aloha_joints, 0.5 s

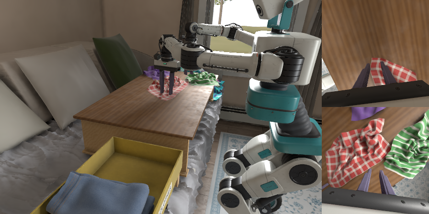R joints 105 51 -95 97 -80 95 -87, 476 -265 850, 0 1 -100, -73 -69 0, 30. L joints 91 1 -84 60 88 -95 139, 535 -15 799, 0 0 -100, 99 -16 0, 40. Torso joints 202. Base. Camera 193 1060 1184, 30 -87 -39, -94 -33 2
[1.580, 0.024, -1.474, 1.040, 1.531, -1.659, 2.426, 0.31, 1.824, 0.887, -1.658, 1.689, -1.392, 1.656, -1.522, 0.23, 0.202, 0.000, 0.000, 0.000]

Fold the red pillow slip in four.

[1.559, 0.006, -1.482, 0.991, 1.515, -1.638, 2.318, 0.31, 1.824, 0.887, -1.658, 1.689, -1.392, 1.656, -1.522, 0.23, 0.202, 0.000, 0.000, 0.000]
